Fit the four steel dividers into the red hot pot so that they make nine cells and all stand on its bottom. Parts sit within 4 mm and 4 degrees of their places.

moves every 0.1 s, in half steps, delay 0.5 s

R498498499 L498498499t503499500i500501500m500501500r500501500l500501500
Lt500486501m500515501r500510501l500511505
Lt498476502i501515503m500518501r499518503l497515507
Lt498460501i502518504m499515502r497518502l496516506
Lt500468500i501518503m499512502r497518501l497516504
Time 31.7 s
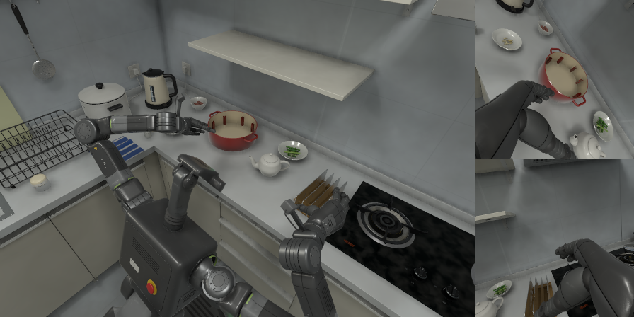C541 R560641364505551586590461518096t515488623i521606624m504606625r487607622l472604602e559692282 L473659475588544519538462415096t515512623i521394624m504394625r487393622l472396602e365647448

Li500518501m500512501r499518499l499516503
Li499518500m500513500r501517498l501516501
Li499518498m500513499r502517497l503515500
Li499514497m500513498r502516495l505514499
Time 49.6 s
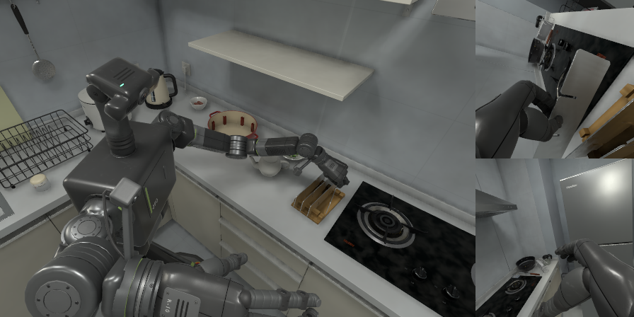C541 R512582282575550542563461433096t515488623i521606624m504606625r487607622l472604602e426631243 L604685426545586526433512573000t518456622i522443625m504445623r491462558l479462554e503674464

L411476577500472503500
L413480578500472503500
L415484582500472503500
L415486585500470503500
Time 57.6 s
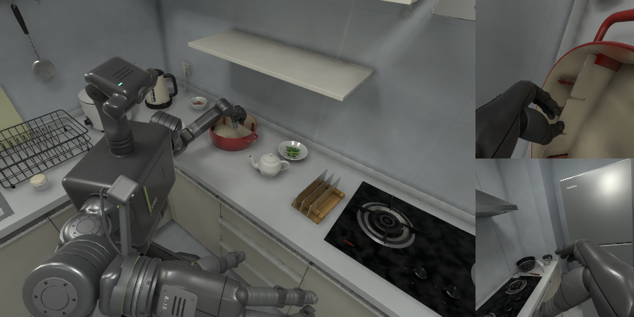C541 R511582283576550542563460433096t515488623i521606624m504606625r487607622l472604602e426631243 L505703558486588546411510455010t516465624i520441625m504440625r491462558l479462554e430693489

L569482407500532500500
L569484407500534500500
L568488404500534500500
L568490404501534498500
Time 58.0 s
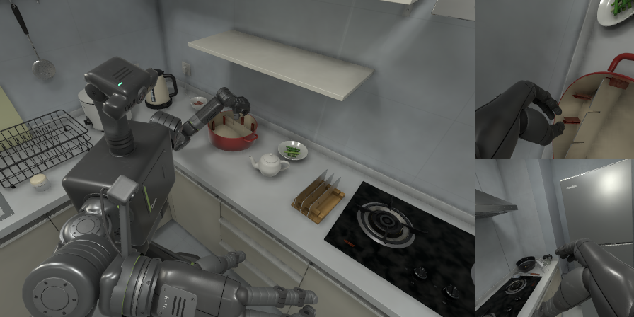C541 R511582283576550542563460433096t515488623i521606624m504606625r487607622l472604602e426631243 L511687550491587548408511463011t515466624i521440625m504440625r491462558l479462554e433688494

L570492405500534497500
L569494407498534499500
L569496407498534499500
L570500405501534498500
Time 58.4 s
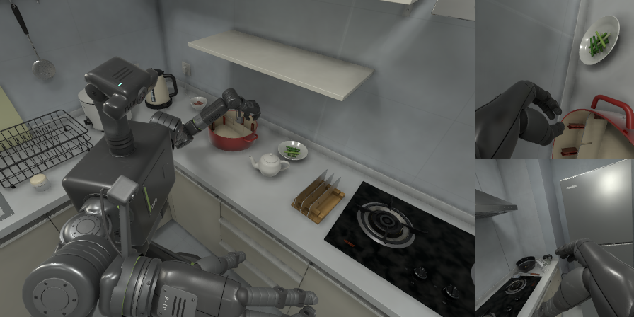C541 R511582283576550542563461433096t515488623i521606624m504606625r487607622l472604602e426631243 L524683532502587549402511485011t515466624i521440625m504440626r491462558l479462554e437686496

L569502407501534498500
L569502407498534499500
L569504407498536499500
L569508407500536497500
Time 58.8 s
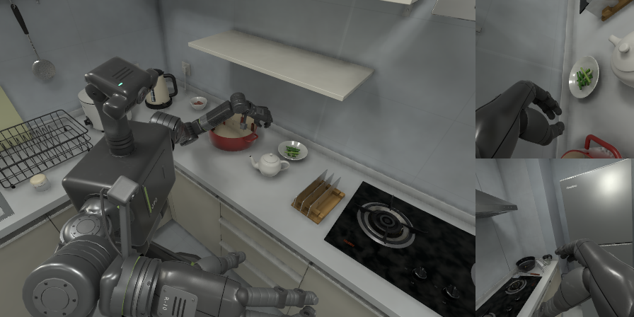C541 R511582283576550542563461433096t515488623i521606624m504606625r487607622l472604602e426631243 L538681514513587548401511507011t515466624i521440625m504440626r491462558l479462554e444683498

L568510408500534497500
L569514409498534499500
L569516409500534500500
L570520408501534498500
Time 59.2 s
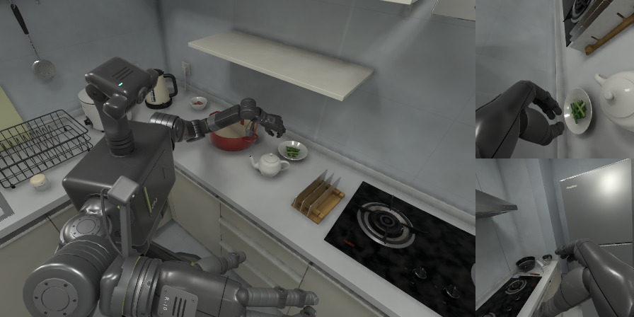C541 R511582283576550542563461433096t515488623i521606624m504606625r487607622l472604602e426631243 L551681495524587544405511530011t515466624i521440625m504440626r491462558l479462554e453680499

L569520407500532497500
L568522408500530497500
L565524412498524499500
L563526415498518499500e562518434
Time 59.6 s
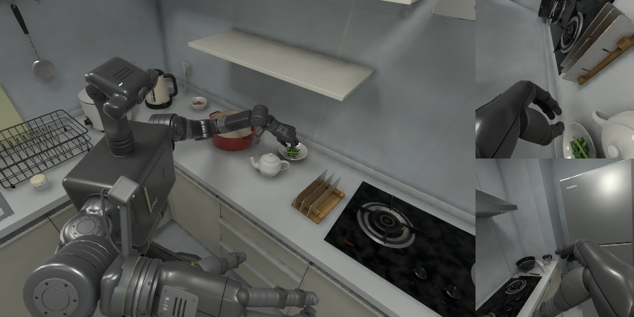C541 R511582283576550542563461433096t515488623i521606624m504606625r487607622l472604602e426631243 L565683477534586537415512551011t515466624i521440625m504440626r491462558l479462554e464678498

L561526418498512499500
L554522428500508497500
L545518441
L529512459
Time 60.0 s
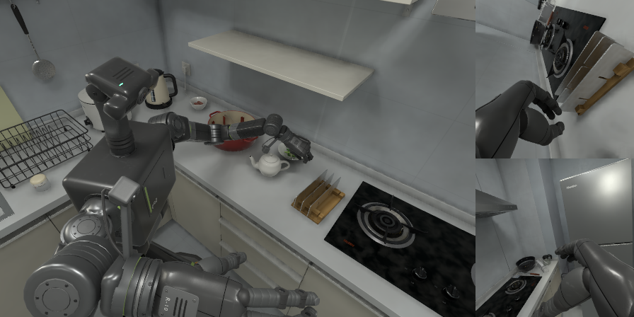C541 R511582283576550542563461433096t515488623i521606624m504606625r487607622l472604602e426631243 L578688458541586530427511568011t515466624i521440625m504440626r491462558l479462554e477679490

L514506480500500500500
hold
hold
hold
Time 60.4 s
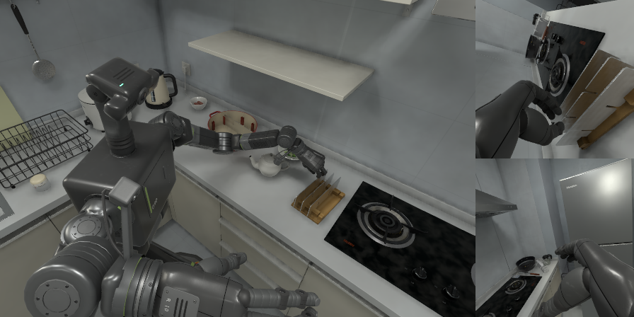C541 R511582282576550542563461433096t515488623i521606624m504606625r487607622l472604602e426631243 L590693442544586525434512575011t515466624i521440625m504440626r491462558l479462554e489682477

hold
hold
hold
L498498503
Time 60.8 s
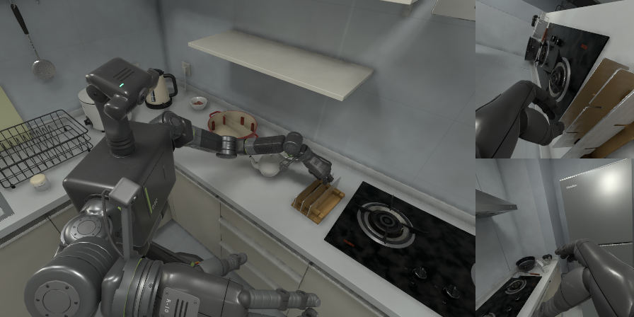C541 R511582282576550542563461433096t515488623i521606624m504606625r487607622l472604602e426631243 L594694437544586525435512575011t515466624i521440625m504440626r491462558l479462554e492682472

hold
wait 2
L499518502
L499536502
L498548499
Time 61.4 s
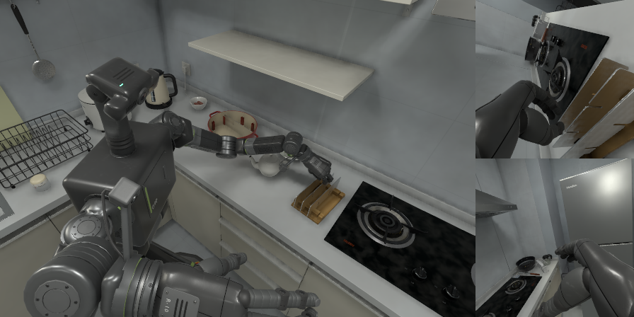C541 R511582282576550542563461433096t515488623i521606624m504606625r487607622l472604602e426631243 L594694437545586525435512575011t515466624i521440625m504440626r491462558l479462554e492682472

L500544500
L500544500
L499538502
L497524500
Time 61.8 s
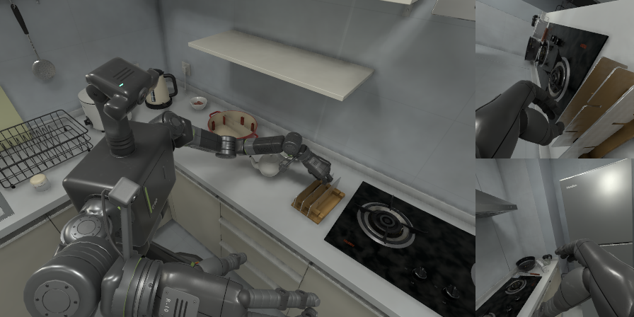C541 R511582282576550542563461433096t515488623i521606624m504606625r487607622l472604602e426631243 L594698437544586525435512575011t515466624i521440625m504440626r491462558l479462554e491683472

L499510502
hold
Lt500500501
hold
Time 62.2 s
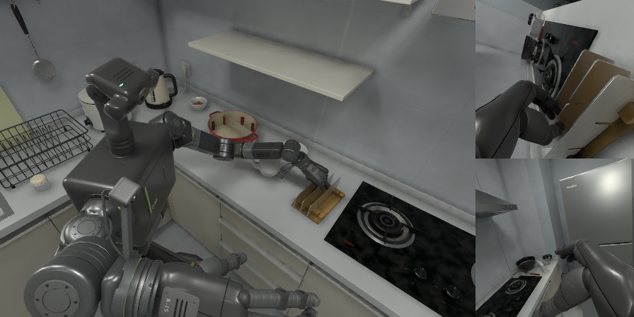C541 R511582282576550542563461433096t515488623i521606624m504606625r487607622l472604602e426631243 L594705437545586525435512575011t515466624i521440625m504440626r491462558l479462554e489685472

Lt502488497i500507498m500507497
Lt503483494
Lt503483494i500507498m501507497
Lt503483492i500507497m501507496
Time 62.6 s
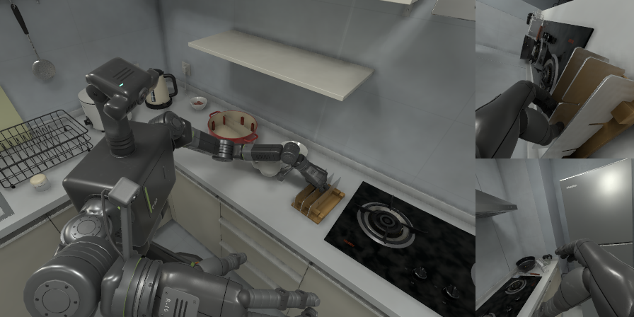C541 R511582282576550542563461433096t515488623i521606624m504606625r487607622l472604602e426631243 L594708437545586525435512575011t515466624i521440625m504440626r491462558l479462554e488686471

Lt502483492
hold
hold
Lt501484493
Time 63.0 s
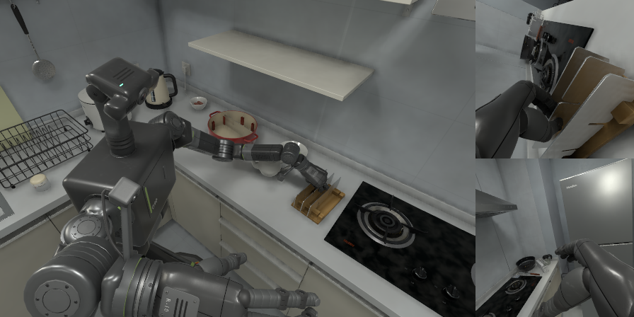C541 R511582282576550542563461433096t515488623i521606624m504606625r487607622l472604602e426631243 L594708437545586525435512575000t516458622i521445624m504444624r491462558l479462554e488686471

hold
hold
hold
hold
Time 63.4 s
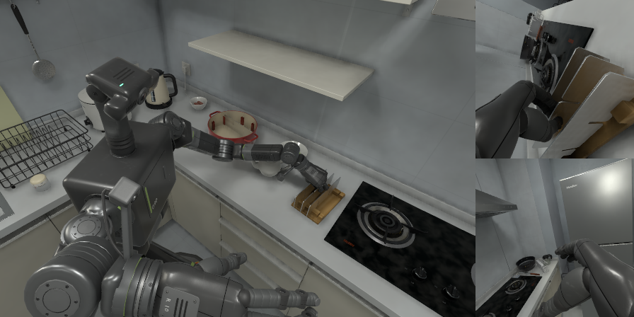C541 R511582283576550542563461433096t515488623i521606624m504606625r487607622l472604602e426631243 L594708437545586525435512575000t517457622i522445624m505444624r491462558l479462554e488686471

hold
hold
L498470499
L498440499
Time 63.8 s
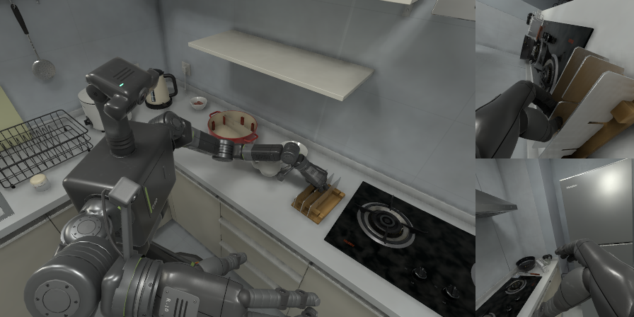C541 R511582283576550542563461433096t515488623i521606624m504606625r487607622l472604602e426631243 L594708437545586525435512575000t517457622i522445624m505444624r491462558l479462554e488686471

L500410500
L498400503
L490396510500496500500
L479400522500492500500
L456424545500484500500
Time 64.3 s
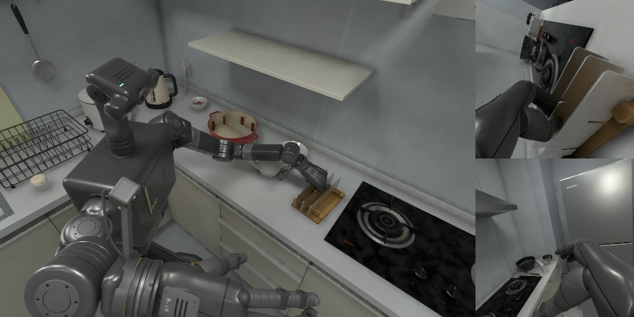C541 R511582283575550542563461433096t515488623i521606624m504606625r487607622l472604602e426631243 L594707437544586525435512575000t517457622i522445624m505444624r491462558l479462554e488686471

L435444567499476502500
L422462579499470502500e451502551
L418464584499468502500
L417470586500468503500
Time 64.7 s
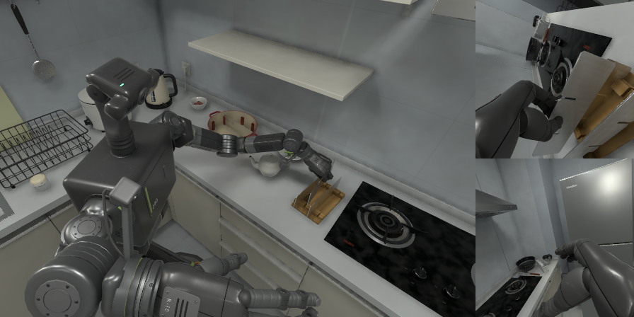C541 R511582282576550542563461433096t515488623i521606624m504606625r487607622l472604602e426631243 L593689437544586525434512574000t517456622i522443624m505445623r491462558l479462554e493680473

L417472586500466503500
L418478584500466503500
L418482584502466501500
L417486586500468503500e432496540
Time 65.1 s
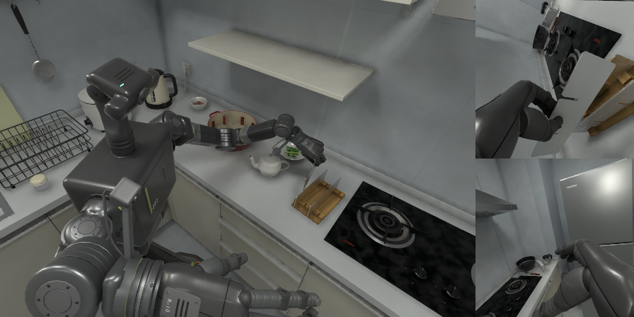C541 R511582283575550542563461433096t515488623i521606624m504606625r487607622l472604602e426631243 L583677449540586531424512564000t517456622i522443624m505445623r491462558l479462554e488678482

L416488587500468503500e431502532
L417492589500466503500
L417496589500466503500
L419500587500466503500
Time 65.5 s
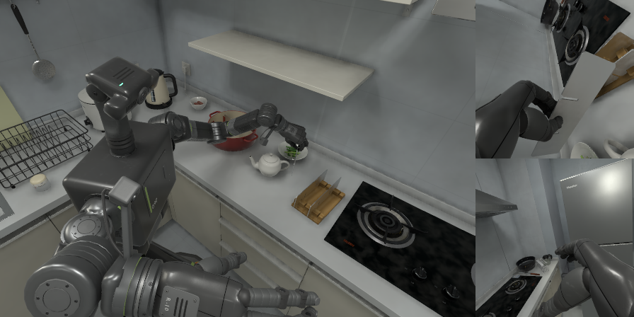C541 R511582283575550542563461433096t515488623i521606624m504606625r487607622l472604602e426631243 L566672466532587539412511546000t517456622i522443624m505445623r491462558l479462554e477676492

L417502589500466503500
L417506589500466503500
L417510589500466503500
L417512589500466503500
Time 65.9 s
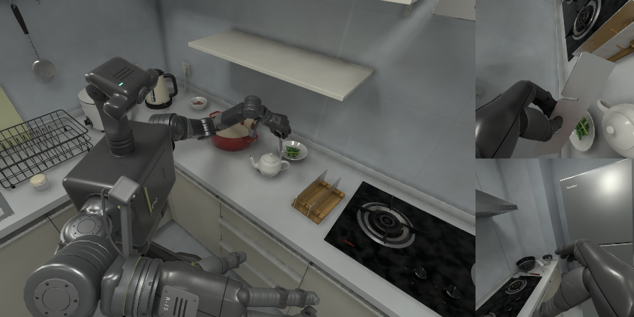C541 R511582283576550542563461433096t515488623i521606624m504606625r487607622l472604602e426631243 L550670483522587545404511526000t517456622i522443624m505445623r491462558l479462554e463676499

L419514587500466503500
L419520587502466504500
L421524586502468504500
L421526586500468503500
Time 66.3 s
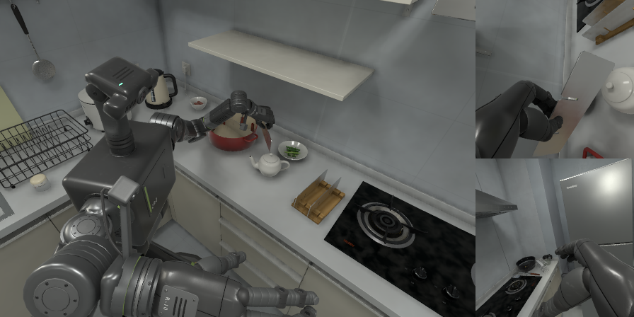C541 R511582283576550542563461433096t515488623i521606624m504606625r487607622l472604602e426631243 L534671500511587548401510504000t517456622i522443624m505445623r491462558l479462554e451681499

L421528586500468503500
L423530585500468503500
L425530582500468503500
L437526568500474503500
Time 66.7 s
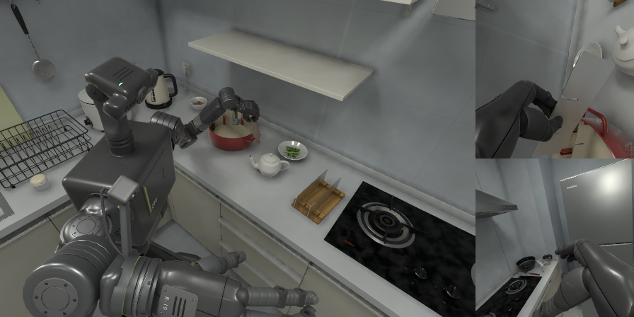C541 R511582283576550542563461433096t515488623i521606624m504606625r487607622l472604602e426631243 L515674519498587549403509479000t517456622i522443624m505445623r491462558l479462554e437688494

L452518550502480501500
L475508529502488501500
hold
hold
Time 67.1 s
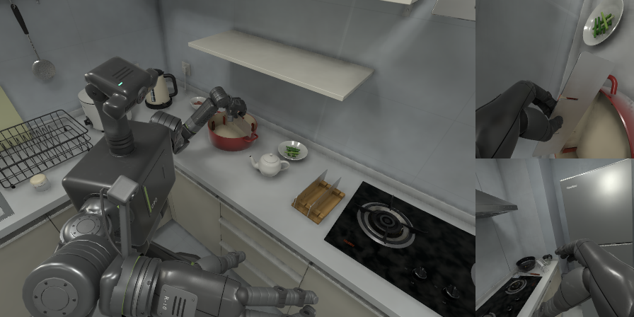C541 R511582283576550542563461433096t515488623i521606624m504606625r487607622l472604602e426631243 L501679534488587547408508462000t517456622i522443624m505445623r491462558l479462554e431691490

hold
hold
hold
L502498497
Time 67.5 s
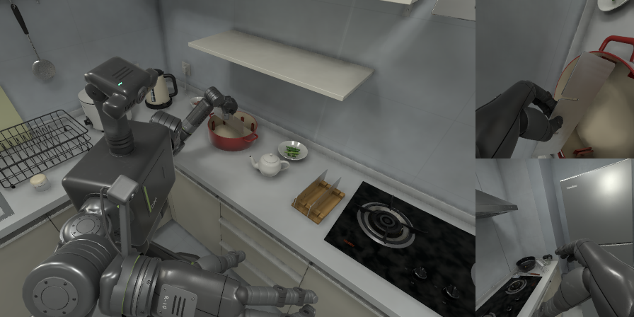C541 R511582283576550542563460433096t515488623i521606624m504606625r487607622l472604602e426631243 L491684545480587545414507449000t517456622i522443624m505445623r491462558l479462554e426693488

L503498495
hold
hold
hold
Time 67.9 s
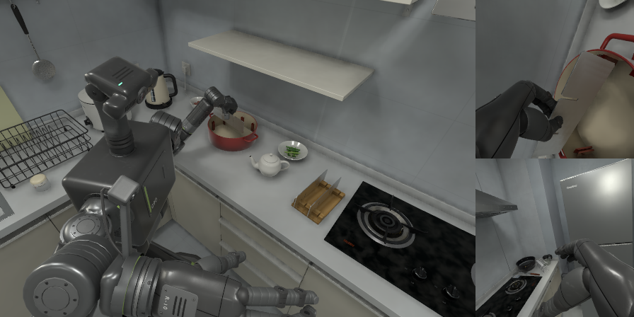C541 R511582283576550542563461433096t515488623i521606624m504606625r487607622l472604602e426631243 L491684545480587545415507448000t517456622i522443624m505445623r491462558l479462554e426692488

L501508498500502497500
L501520498498502496500
L496528495
L493524493
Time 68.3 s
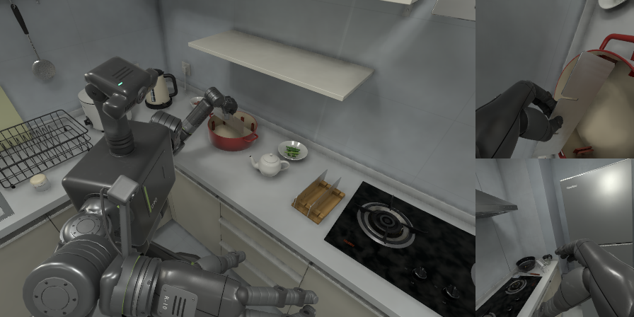C541 R511582283576550542563460433096t515488623i521606624m504606625r487607622l472604602e426631243 L491684545480587545415507448000t517456622i522443624m505445623r491462558l479462554e426692488

L491524489
L493524490
L497526493
L500528497
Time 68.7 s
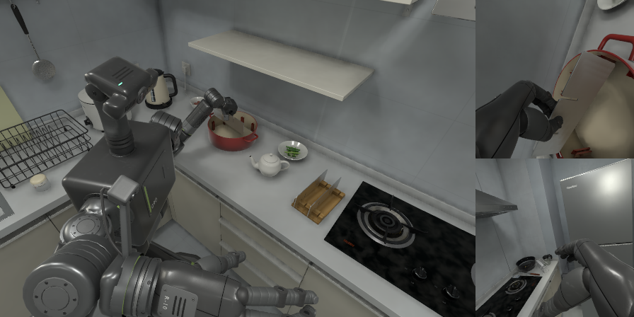C541 R511582283576550542563461433096t515488623i521606624m504606625r487607622l472604602e426631243 L491686545481588545414508449000t517456622i522443624m505445623r491462558l479462554e426694486

L501534498
L501540498
L504546498
L501548498
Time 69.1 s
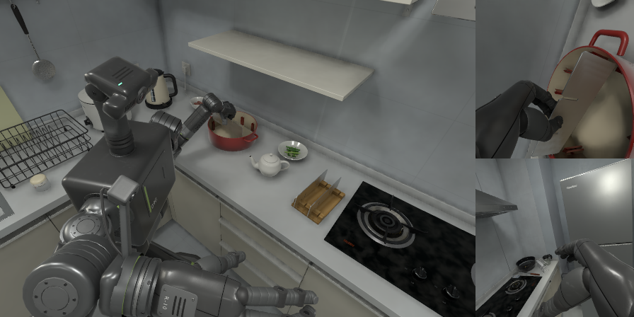C541 R511582283576550542563461433096t515488623i521606624m504606625r487607622l472604602e426631243 L489692543482588544414508449000t517456622i522443624m505445623r491462558l479462554e423696482

L501548498
L501542498
L503526500
hold
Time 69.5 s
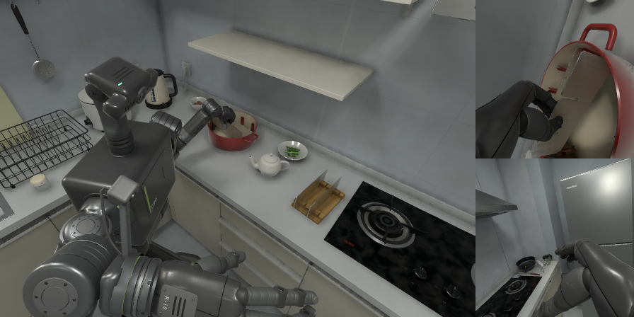C541 R511582283576550542563461433096t515488623i521606624m504606625r487607622l472604602e426631243 L489700543482588544414508449000t517456622i522443624m505445623r491462558l479462554e420699476

hold
L501500498
hold
Lt499506500i500497500m500496500
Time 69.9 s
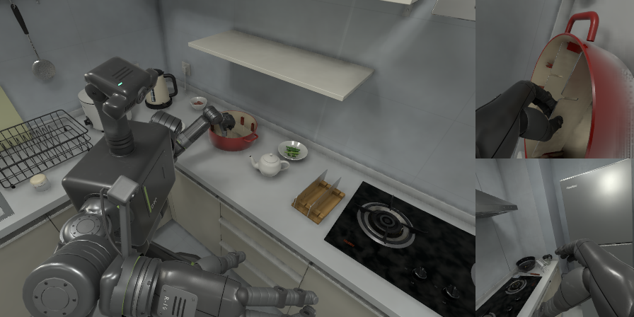C541 R511582283576550542563461433096t515488623i521606624m504606625r487607622l472604602e426631243 L489709543482588544414508449000t517456622i522443624m505445623r491462558l479462554e419701473

Lt499505499
Li499497500m501496500
Lt499503500i500497500m500496500
Lt499503502i500499500m500498501
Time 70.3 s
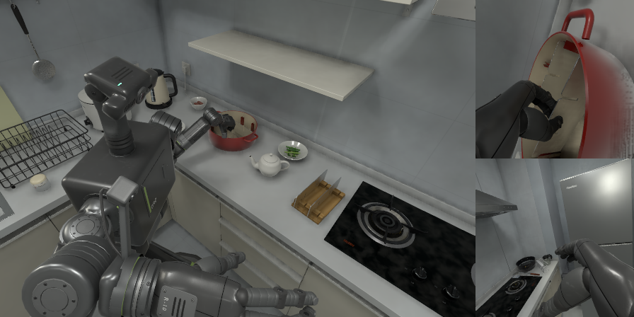C541 R511582283576550542563461433096t515488623i521606624m504606625r487607622l472604602e426631243 L489710543482588545414508449000t517456622i522443624m505445623r491462558l479462554e419701472

Lm499500501
Lt499502502i499503500m499502501
Lt500502501m499501501
Lm500500501
